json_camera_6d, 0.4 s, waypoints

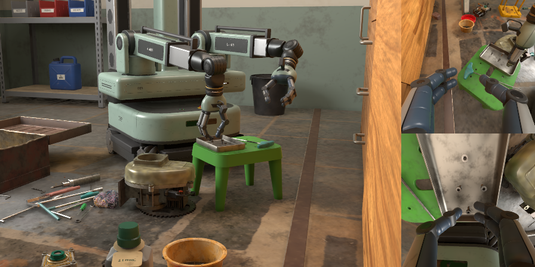R 43 3 1705, -2 93 38, -89 16 -44, 21, tips 0 -20 146, 12 18 146, -12 18 146. L 263 -116 1710, -33 80 -50, -89 -9 45, 40, tips 0 29 145, 12 -28 147, -12 -28 147. Camera 585, 0 -98 -21
{"right": {"position": [0.043, 0.003, 1.705], "rotation": [0.464, 0.341, -0.818, -0.885, 0.160, -0.436], "gripper": 0.021, "thumb": [0.000, -0.020, 0.146], "index": [0.012, 0.018, 0.146], "middle": [-0.012, 0.018, 0.146]}, "left": {"position": [0.263, -0.116, 1.710], "rotation": [-0.313, -0.590, -0.744, -0.889, -0.094, 0.448], "gripper": 0.040, "thumb": [0.000, 0.029, 0.145], "index": [0.012, -0.028, 0.147], "middle": [-0.012, -0.028, 0.147]}}

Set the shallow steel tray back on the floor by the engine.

{"right": {"position": [0.043, -0.049, 1.694], "rotation": [0.464, 0.340, -0.818, -0.885, 0.160, -0.436], "gripper": 0.022, "thumb": [0.000, -0.020, 0.146], "index": [0.012, 0.018, 0.146], "middle": [-0.012, 0.019, 0.146]}, "left": {"position": [0.263, -0.116, 1.710], "rotation": [-0.311, -0.590, -0.745, -0.890, -0.094, 0.447], "gripper": 0.040, "thumb": [0.000, 0.029, 0.145], "index": [0.012, -0.028, 0.147], "middle": [-0.012, -0.028, 0.146]}}
